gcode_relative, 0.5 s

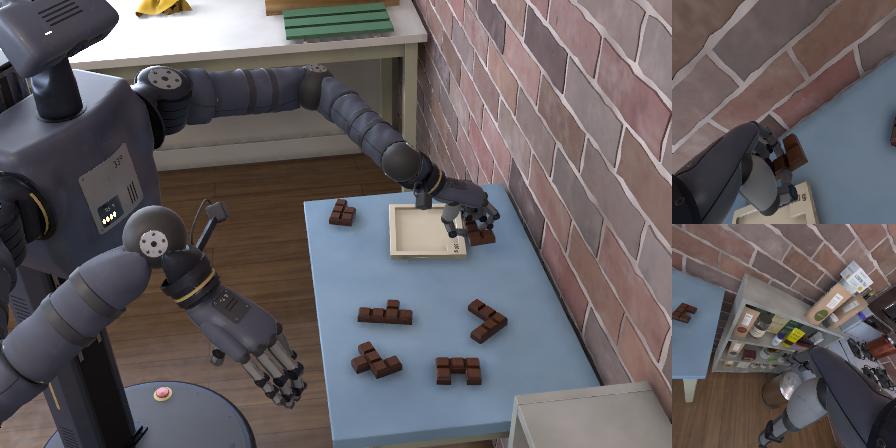R 555 -266 270, 0 0 -100, 100 0 0, 96, tips 15 -12 123, 21 106 124, 4 106 125, -13 107 122, -28 104 102. L 647 382 56, 17 9 -98, -84 -50 -20, 11, tips 17 -29 107, 18 -64 107, 6 -45 63, -10 -42 57, -22 -42 51. Camera 974 -846 1022, -37 71 -60, 90 43 -4

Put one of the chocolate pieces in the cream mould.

T1 G91 G1 X-0.1 Y-0.1 Z0.0
T2 G91 G1 X-74.7 Y32.6 Z-25.9 A-0.1 B-0.1 C-6.2 S0.0
T2 M100 (ring) 0.4 -1.7 -0.8
